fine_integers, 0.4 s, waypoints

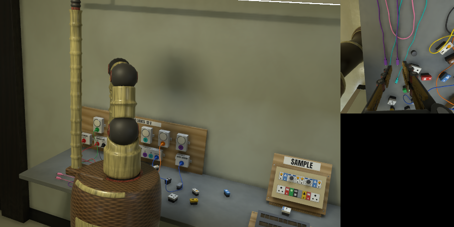R 429 196 90, 5 -24 -97, 97 22 -1, 33. Base. Camera -1087 -596 968, 91 32 -27, 35 -93 8
42929,19593,8956,18328,23033,-2364,3275,0,0,0

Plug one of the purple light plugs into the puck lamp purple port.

43095,19396,2239,18370,23039,-2323,2275,1,-7,-3
